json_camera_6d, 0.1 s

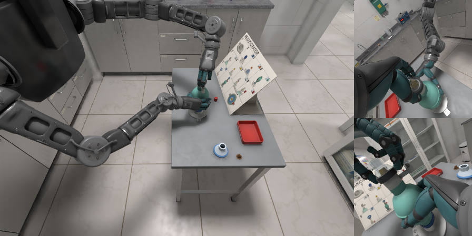R 121 -110 897, 47 -36 81, 86 40 -32, 86, tips 14 -6 124, 21 98 127, 4 93 126, -12 92 122. L 120 -180 811, -1 63 78, 25 -75 61, 53, tips 15 -13 125, 24 -81 125, 6 -81 125, -10 -41 66. Base. Camera 748, 0 -63 -78
{"right": {"position": [0.121, -0.110, 0.897], "rotation": [0.210, -0.843, -0.495, 0.857, 0.402, -0.321], "gripper": 0.086, "thumb": [0.014, -0.006, 0.124], "index": [0.021, 0.098, 0.127], "middle": [0.004, 0.093, 0.126], "ring": [-0.012, 0.092, 0.122]}, "left": {"position": [0.120, -0.180, 0.811], "rotation": [-0.969, -0.198, 0.151, 0.249, -0.750, 0.613], "gripper": 0.053, "thumb": [0.015, -0.013, 0.125], "index": [0.024, -0.081, 0.125], "middle": [0.006, -0.081, 0.125], "ring": [-0.010, -0.041, 0.066]}, "base": [0.000, 0.000, 0.000]}

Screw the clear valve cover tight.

{"right": {"position": [0.121, -0.110, 0.898], "rotation": [0.211, -0.842, -0.496, 0.857, 0.403, -0.320], "gripper": 0.071, "thumb": [0.014, 0.017, 0.126], "index": [0.020, 0.093, 0.128], "middle": [0.004, 0.084, 0.125], "ring": [-0.012, 0.088, 0.123]}, "left": {"position": [0.120, -0.180, 0.811], "rotation": [-0.970, -0.192, 0.148, 0.242, -0.752, 0.614], "gripper": 0.053, "thumb": [0.015, -0.013, 0.125], "index": [0.024, -0.081, 0.125], "middle": [0.006, -0.081, 0.125], "ring": [-0.010, -0.040, 0.066]}, "base": [0.000, 0.000, 0.000]}
